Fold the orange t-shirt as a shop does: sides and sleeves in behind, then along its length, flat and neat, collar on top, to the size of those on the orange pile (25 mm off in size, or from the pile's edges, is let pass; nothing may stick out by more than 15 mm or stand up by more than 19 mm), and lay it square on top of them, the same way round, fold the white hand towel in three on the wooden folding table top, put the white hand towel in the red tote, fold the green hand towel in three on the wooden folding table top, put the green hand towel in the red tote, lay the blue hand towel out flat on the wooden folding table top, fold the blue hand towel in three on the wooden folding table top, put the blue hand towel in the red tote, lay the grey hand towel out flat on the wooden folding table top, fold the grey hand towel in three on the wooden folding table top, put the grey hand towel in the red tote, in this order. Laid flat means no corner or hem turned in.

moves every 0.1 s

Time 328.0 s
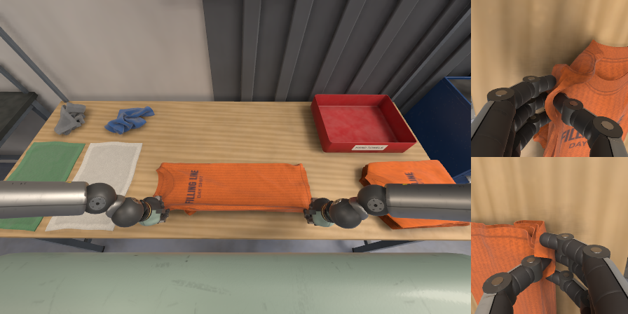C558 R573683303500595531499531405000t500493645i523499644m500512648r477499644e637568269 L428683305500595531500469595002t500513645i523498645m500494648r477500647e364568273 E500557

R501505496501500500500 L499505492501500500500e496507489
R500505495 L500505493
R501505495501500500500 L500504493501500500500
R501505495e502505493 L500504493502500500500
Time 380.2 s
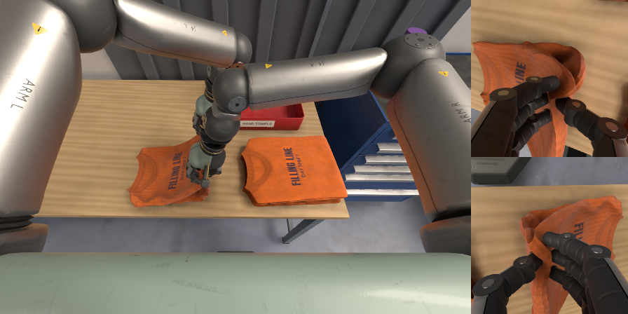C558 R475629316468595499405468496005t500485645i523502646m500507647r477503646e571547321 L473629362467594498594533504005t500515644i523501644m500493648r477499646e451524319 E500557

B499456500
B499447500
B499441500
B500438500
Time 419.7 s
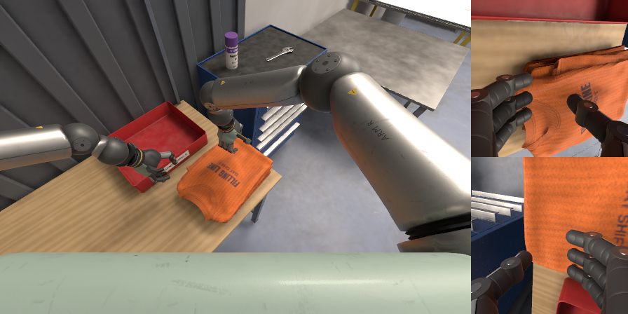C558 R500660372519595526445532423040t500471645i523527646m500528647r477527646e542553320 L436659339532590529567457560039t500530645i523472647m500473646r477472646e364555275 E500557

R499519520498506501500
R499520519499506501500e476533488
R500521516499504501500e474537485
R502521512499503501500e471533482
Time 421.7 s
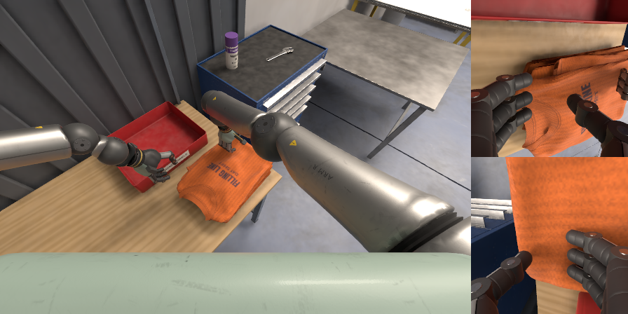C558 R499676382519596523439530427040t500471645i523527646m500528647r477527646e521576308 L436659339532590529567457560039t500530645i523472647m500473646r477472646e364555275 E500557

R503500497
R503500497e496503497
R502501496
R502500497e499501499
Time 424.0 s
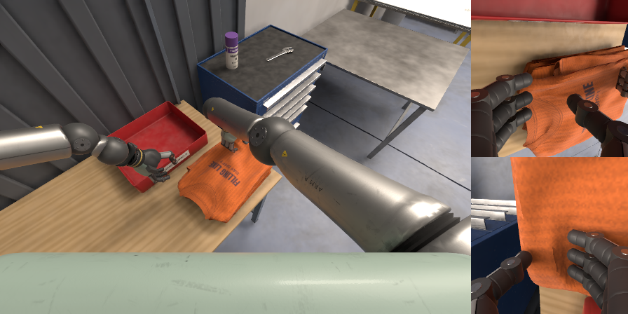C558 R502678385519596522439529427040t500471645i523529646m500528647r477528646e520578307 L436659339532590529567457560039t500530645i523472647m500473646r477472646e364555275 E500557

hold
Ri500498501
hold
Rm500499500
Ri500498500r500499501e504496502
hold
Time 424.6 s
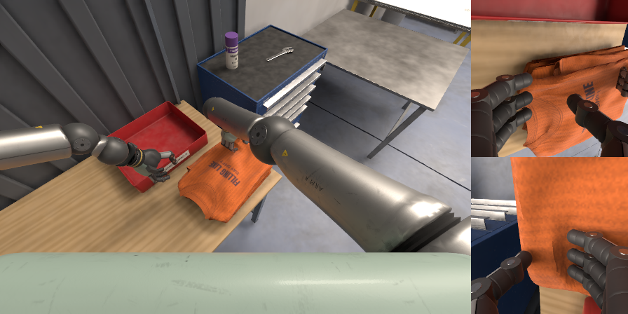C558 R502678385519596522439529427040t500471645i523528647m500528647r477528647e521577308 L436659339532590529567457560039t500530645i523472647m500473646r477472646e364555275 E500557

Ri500498499
R502500497
Ri500498499
hold
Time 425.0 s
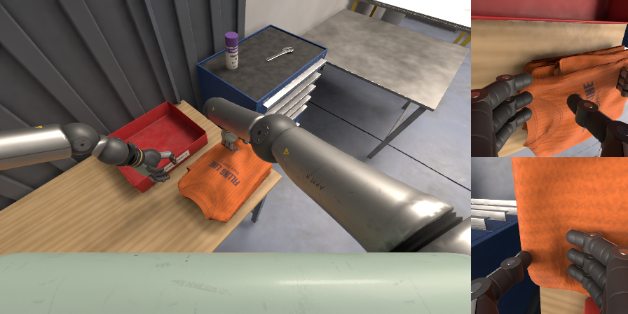C558 R502678385519596523439529427039t500471645i523527647m500528647r477528647e521577308 L436659339532590529567457560039t500530645i523472647m500473646r477472646e364555275 E500557

Rr500499499
hold
Rr500500499
hold
Ri500500501
hold
R503499497502499499500
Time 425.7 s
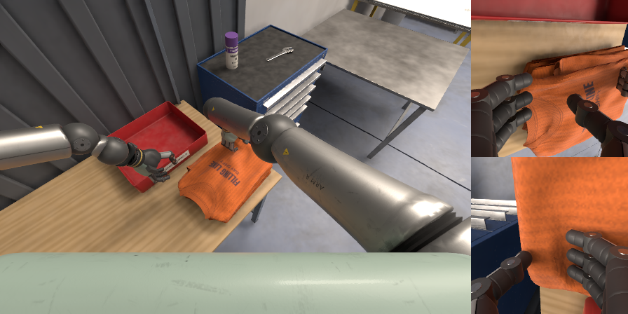C558 R502678385519595523439530427039t500471645i523527647m500528647r477528646e521577308 L436659339532590529567457560039t500530645i523472647m500473646r477472646e364555275 E500557

R503498498504499497500
R504498499504499496500i500501500
R504499499505499496500r500500501
R504498499505499497500
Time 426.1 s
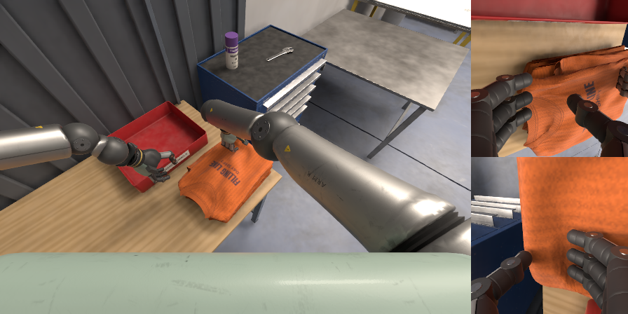C558 R502678386523593528441536428039t500471645i523528647m500528647r477528646e521576309 L436659339532590529567457560039t500530645i523472647m500473646r477472646e364555275 E500557

R504498499505499497500
R505499500505499496500i500499499
R504499499505499496500
R503498499505499496500
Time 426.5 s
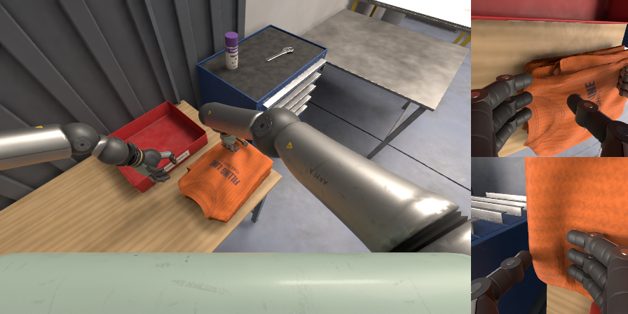C558 R503678386527590535445544429039t500471645i523528646m500528647r477528647e522574309 L436659339532590529567457560039t500530645i523472647m500473646r477472646e364555275 E500557

R504499499505499496500m500501500
R504499499505499497500
R503498499505498497500i500500501
hold
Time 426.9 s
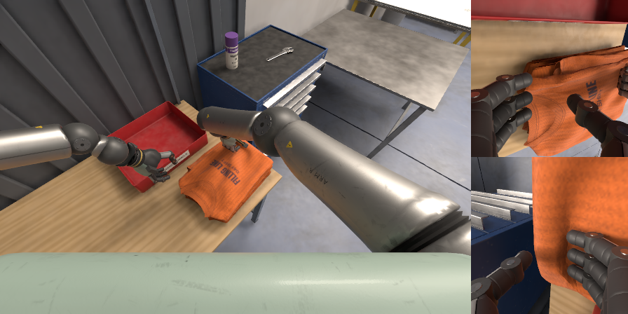C558 R503677387530586541448551431040t500471645i523528646m500528647r477528647e522573310 L436659339532590529567457560039t500530645i523472647m500473646r477472646e364555275 E500557

R503499499501500499500
R503499499m500499500r500499499
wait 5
Rr500500501
hold
hold
hold
hold
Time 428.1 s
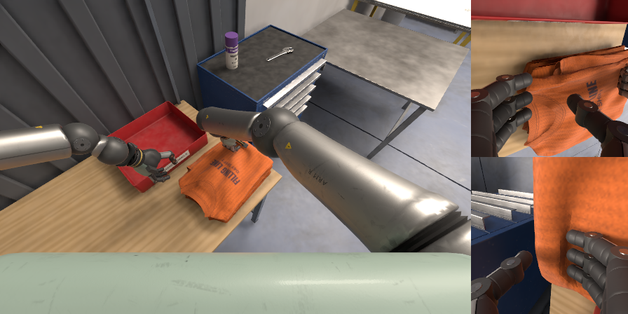C558 R504677387531585542449552432040t500471645i523528647m500528647r477527647e521574309 L436659339532590529567457560039t500530645i523472647m500473646r477472646e364555275 E500557

hold
Rm500500501
hold
Rr500501500
hold
R503496497e503501501 Lt500503500i500497500m500496500r500497500
R505486494e513489510 L503498500t500506500i500494500m500493500r500493500
R509478490499500500500m500500499e525477516 L506497503500500501500t500510500i500491500m500490500r500490500
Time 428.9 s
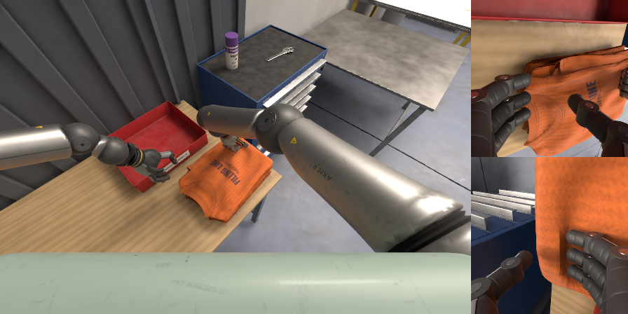C558 R504675386531585542449552432040t500471645i523528647m500528647r477528647e525571312 L437659339532590529567457560044t500532645i523470647m500470646r477470646e365555275 E500557

R513474484497500503500e537473521 L509496505498499503500t500511500i500489500m500489500r500489500
R517474479494500505500e546474520 L511494507496498504500t500512500i500488500m500489500r500489500
R520473475493500505500e546476516 L514493510495498505500t500512500i500488500m500488500r500488500
R522475471492501505500e545477511 L515494510495497506500t500513500i500488500m500488500r500488500
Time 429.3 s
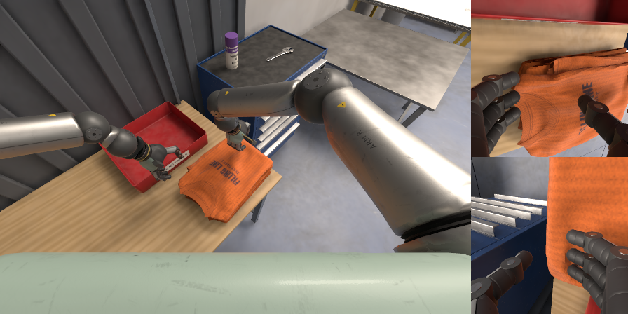C558 R510664377526590536447544428039t500471645i523528647m500528646r477528647e544559320 L440657343527593525568463563070t500544645i523456647m500456646r477456647e369554283 E500557

R523477470492501506500e545477507 L517494511495497506500t500512500i500490500m500489500r500489500
R526482469491500507500 L519497511494498506500
R529487469490500507500 L522499512493498507500
R532491470489500507500 L525501511493498508500m500499500r500499500
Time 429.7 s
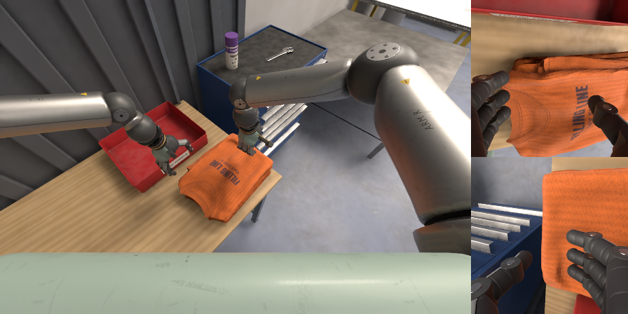C558 R521656364517595524443530424040t500471645i523528647m500528646r477528647e566550322 L448656348518597517568476569091t500555645i523447647m500446647r477446647e381552298 E500557

R532494473489500507500 L525502511493497508500
R529496475490500507500 L523502509493497507500
R525496477492500506500 L520502508494498506500
R517497483495500504500 L514501505496499504500
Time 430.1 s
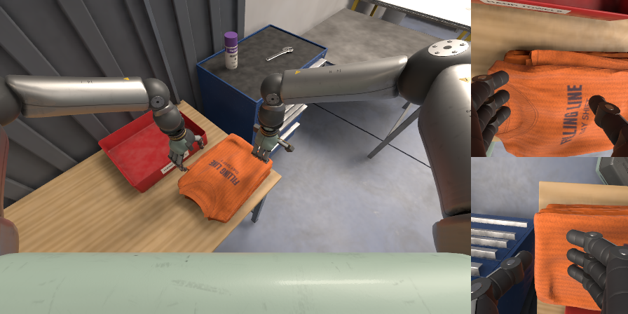C558 R531654354508599512441515421040t500471645i523528647m500528646r477528647e585548317 L456657352508599508568489573092t500556645i523447647m500446647r477446647e397552310 E500557

R508498491 L506500501
hold
hold
hold
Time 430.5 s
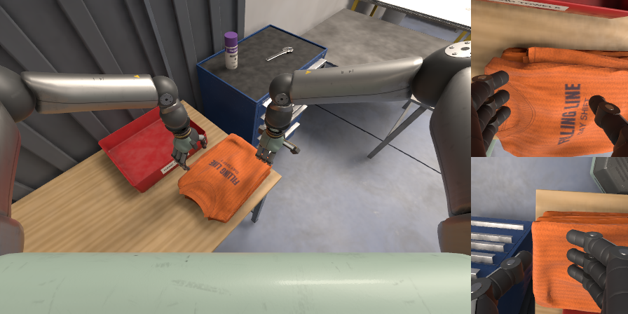C558 R534654351506599509440511420040t500471645i523528647m500528646r477528647e588548317 L459657353505600506567492574092t500556645i523447647m500446647r477446647e400552312 E500557

hold
L506505499
L510511498
L513515497499500501500
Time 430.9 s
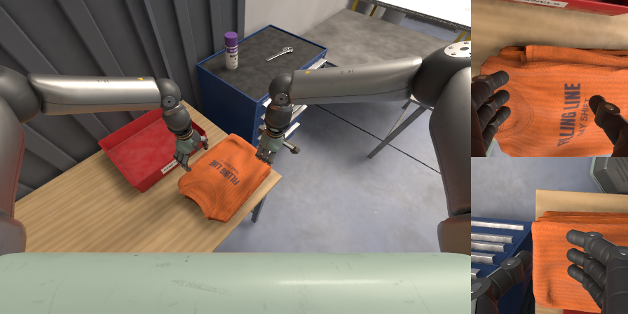C558 R534654351506599509440511420040t500471645i523528647m500528646r477528647e588548317 L461660353505600506567492573092t500556645i523447647m500446647r477446647e402554313 E500557

L514517497498500502500
L515520497
L515521497499500501500
L511521497
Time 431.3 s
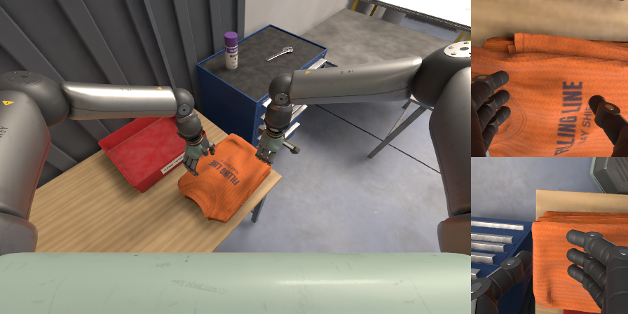C558 R534654351506599509440511420040t500471645i523528647m500528646r477528647e588548316 L466667352503600504568495574092t500556645i523447647m500446647r477446647e410559316 E500557

L509521497
L506519498
L503516498
L502508499
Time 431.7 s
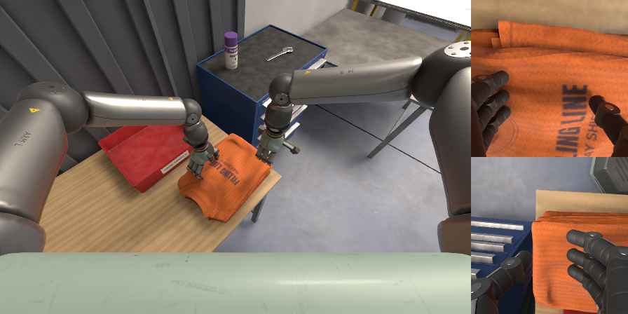C558 R534654351506599509440511420040t500471645i523528647m500528646r477528647e588548316 L470676351503600503568496574092t500556645i523447647m500446647r477446647e414565317 E500557

L501502499500500500500
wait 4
L499499499
hold
hold
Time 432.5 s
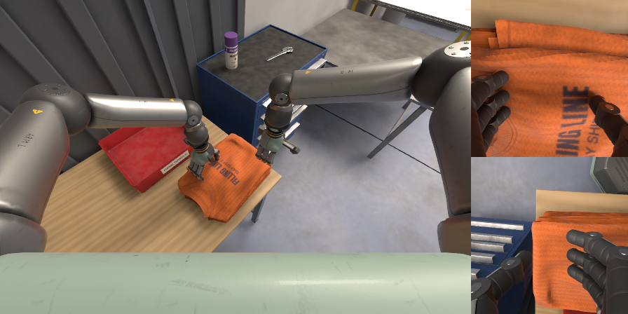C558 R534654351506599509440511420040t500471645i523528647m500528646r477528647e588548316 L470678351503600503568496574092t500556645i523446647m500446647r477446647e414566317 E500557

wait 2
L499500499
L499501499
L500501499
hold
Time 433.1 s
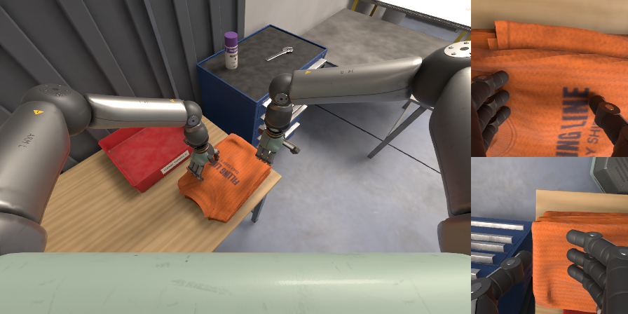C558 R534654351506599509440511420040t500471645i523528647m500528646r477528647e588548317 L470678352503600503568496574092t500556645i523446647m500446647r477446647e414566317 E500557

L500501498
hold
L500501499
hold
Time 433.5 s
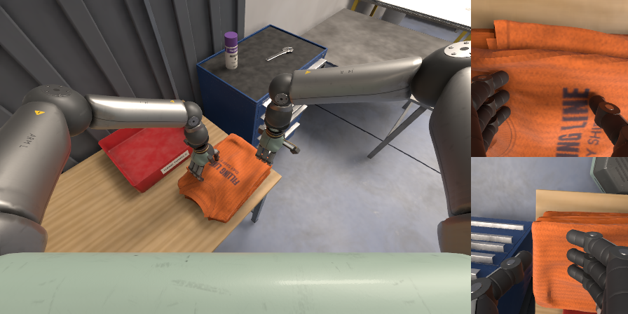C558 R534654351506599509440511420040t500471645i523528647m500528646r477528647e588548317 L470679352503600503568496574092t500556645i523446647m500446647r477446647e415566317 E500557

hold
hold
L500500499
hold
Li500499499
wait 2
L499500499
L498500500
L497500501
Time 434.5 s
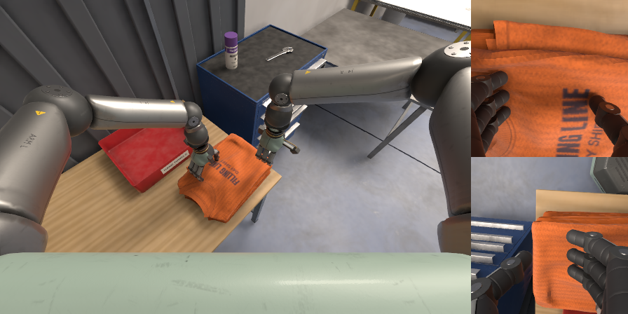C558 R534654351506599509440511420040t500471645i523528647m500528646r477528647e588548317 L470679352503600503568496574092t500556645i523446646m500446647r477446647e415566316 E500557

L497500501
L497500501i500500501
L497500502
L497500502
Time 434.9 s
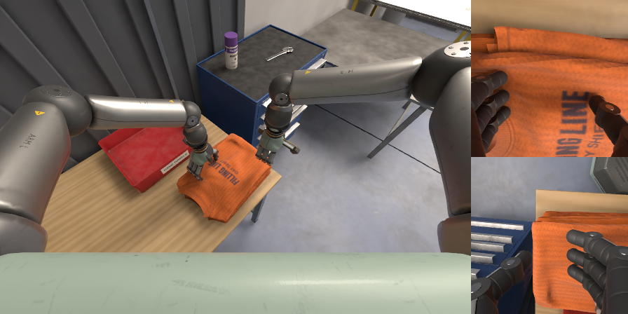C558 R534654351506599509440511420040t500471645i523528647m500528646r477528647e588548317 L468679353503600503568496574092t500556645i523445647m500446647r477446647e414566316 E500557

L497501501
L497500501m500499500
L497500501r500499500
L497500502
